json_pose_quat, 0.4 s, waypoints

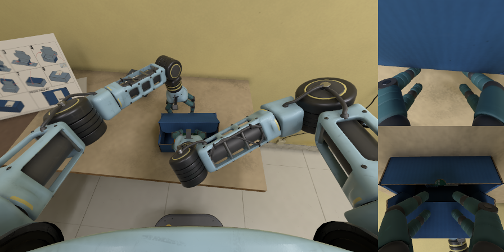R 406 0 114, 73 0 -68, 0 100 0, 40, tips 19 -28 131, 19 28 131, -19 27 131, -19 -28 131. L 573 29 62, 1 -17 -98, 1 98 -17, 70, tips 19 43 131, 19 -43 131, -19 -43 131, -19 43 131. Base. Head 0 56. Camera 125 0 602, 56 0 -83, 0 -100 0
{"right": {"position": [0.406, 0.000, 0.114], "rotation": [0.398, 0.000, 0.917, -0.002], "gripper": 0.040, "thumb": [0.019, -0.028, 0.131], "index": [0.019, 0.028, 0.131], "middle": [-0.019, 0.027, 0.131], "ring": [-0.019, -0.028, 0.131]}, "left": {"position": [0.573, 0.029, 0.062], "rotation": [0.003, 0.003, 0.996, -0.087], "gripper": 0.070, "thumb": [0.019, 0.043, 0.131], "index": [0.019, -0.043, 0.131], "middle": [-0.019, -0.043, 0.131], "ring": [-0.019, 0.043, 0.131]}, "base": [0.000, 0.000, 0.000], "head": [-0.002, 0.976]}

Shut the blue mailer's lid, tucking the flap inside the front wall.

{"right": {"position": [0.396, 0.000, 0.123], "rotation": [0.309, 0.001, 0.951, -0.001], "gripper": 0.039, "middle": [-0.019, 0.029, 0.132], "ring": [-0.019, -0.029, 0.131]}, "left": {"rotation": [0.003, 0.002, 0.996, -0.087], "thumb": [0.019, 0.042, 0.132], "index": [0.019, -0.044, 0.131]}, "base": [-0.001, 0.000, -0.001]}
